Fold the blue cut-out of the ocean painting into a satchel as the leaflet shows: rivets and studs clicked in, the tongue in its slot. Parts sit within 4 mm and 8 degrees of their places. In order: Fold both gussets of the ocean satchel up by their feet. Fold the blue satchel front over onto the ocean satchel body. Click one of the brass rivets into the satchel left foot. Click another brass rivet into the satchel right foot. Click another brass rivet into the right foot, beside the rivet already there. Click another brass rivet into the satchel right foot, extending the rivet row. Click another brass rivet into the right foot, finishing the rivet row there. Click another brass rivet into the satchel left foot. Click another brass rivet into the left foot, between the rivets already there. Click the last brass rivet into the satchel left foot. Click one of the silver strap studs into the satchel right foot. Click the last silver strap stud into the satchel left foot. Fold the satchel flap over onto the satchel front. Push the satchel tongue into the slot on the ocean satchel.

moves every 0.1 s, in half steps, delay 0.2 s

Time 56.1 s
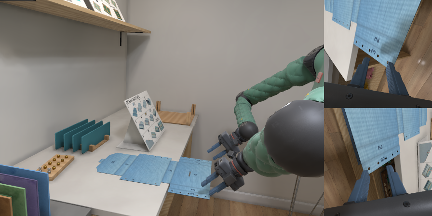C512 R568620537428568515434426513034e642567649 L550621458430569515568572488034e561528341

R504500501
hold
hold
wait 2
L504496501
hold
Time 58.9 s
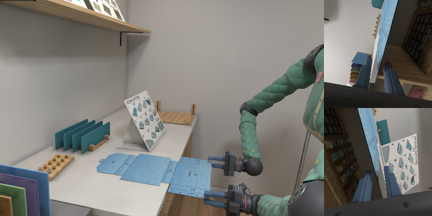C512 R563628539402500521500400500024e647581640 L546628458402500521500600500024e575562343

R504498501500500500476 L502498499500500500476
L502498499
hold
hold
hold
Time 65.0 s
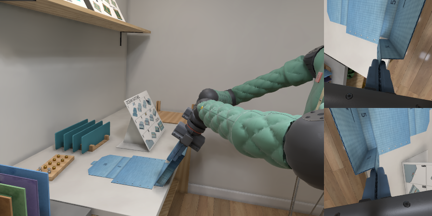C512 R526593528461592508410460519001e610561632 L512593463461592510589540480001e564527337

R445500500491500456500 L445496500486498460500
R453502499494500464500 L454500501489500468500
R466502499495500474500 L466500501491500475500
R485502501498502488500 L485498501494500489500
hold
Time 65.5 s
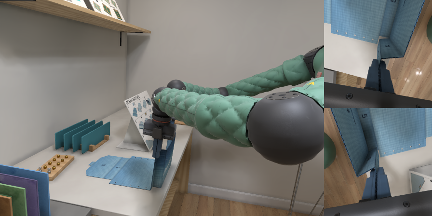C512 R512593528496600500402496521001e597557621 L498593463496600502598505478001e554524348

hold
hold
hold
R503500501
R504500499 L504498499 B501500500
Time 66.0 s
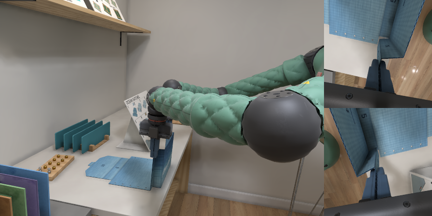C512 R511593528496600500402497521001e597557621 L498593463496600501598504478001e554524349

R508500499 L508498497 B503499500
R512500498 L510498499 B504499500
R512500498 L510498499 B505499500
R514500497 L513496495 B506499500
R518500496 L515496495e497498503 B507499500
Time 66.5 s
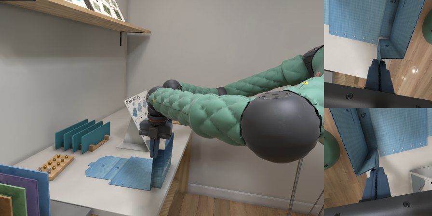C512 R511593528497600500402497521001e595558622 L498593463496600501598504478001e553525348

R520500495 L517496494e497496503 B508499500
R521500493 L519496493 B509498500
R521500493 L523498492 B510498500
R523500494 L523498494 B511498500
R525500493 L525498491 B512498500
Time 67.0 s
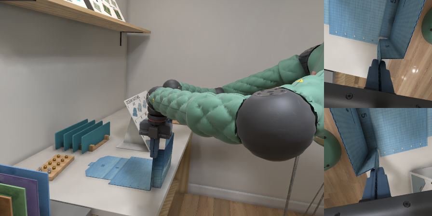C512 R511593528496600500402497521001e592559624 L498593463496600501598504478001e550524347

R527500493 L525498491 B513498500
R528500490 L526496491 B514498500
R528500490 L528496490 B514498500
R531500491 L528496490 B514498500
R533500491 L530498489 B515497500
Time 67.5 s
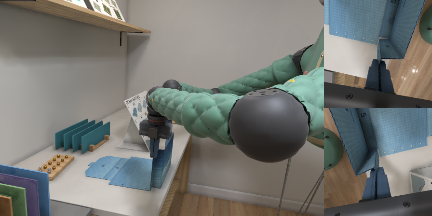C512 R511593528497600500402497521001e587560627 L498593463496600501598504478001e547524346

R532500489 L532498489 B516497500
R532500489 L533498491 B516497500
R532500489 L531498491 B516497500
R534500488 L532496489 B517497500
R532500489 L531496487 B517498500
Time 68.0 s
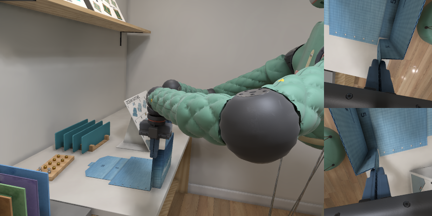C512 R511593528497600500402497521001e581562631 L498593463496600501598504478001e542524345

R532500489 L532496489e506496492 B516498500
R532500489 L532498489e506496492 B516497500
R534500488 L532496489e507502491 B516497500
R533500491 L533496491e507502491 B517497500
R531500491 L531498491e506498492 B516497500
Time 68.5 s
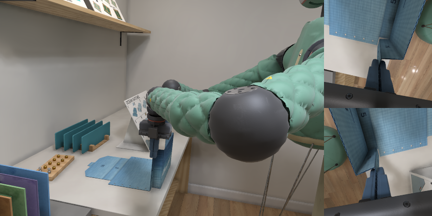C512 R511593528497600500402497521001e574564635 L497593463496600501598504478001e538523343

R530500489 L528498490e506500494 B515498500
R532498489 L530496489 B515498500
R530500489 L530496489 B515498500
R528500490 L528496490 B514497501
R526500491 L526498491 B513497500
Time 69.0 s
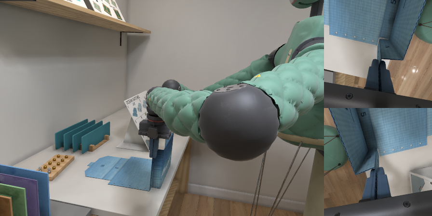C512 R511593528497600500402497521001e567566638 L497593463496600501598504478001e533522342

R525500493 L525498491 B513498500
R525500493 L525496493 B512498500
R521500493 L521498493 B511498500
R523498492 L521498493 B510499500
R520500495 L518498496 B509499500
